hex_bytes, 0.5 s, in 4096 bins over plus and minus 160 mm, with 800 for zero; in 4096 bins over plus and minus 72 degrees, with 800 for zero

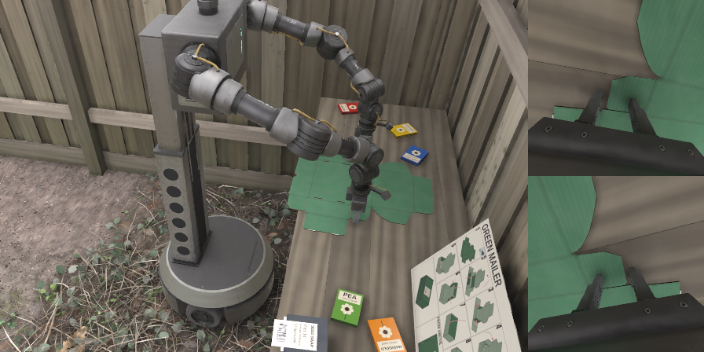R 332 1133 1133, 4 100 8, -23 8 -97, 46. L 411 1133 1472, 0 100 -9, -23 -8 -97, 46. Base. Camera 1948, 0 65 76, 100 -1 0

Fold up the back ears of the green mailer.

7FB7527878027F88059A28008AC78D7FC7F9807992800800800
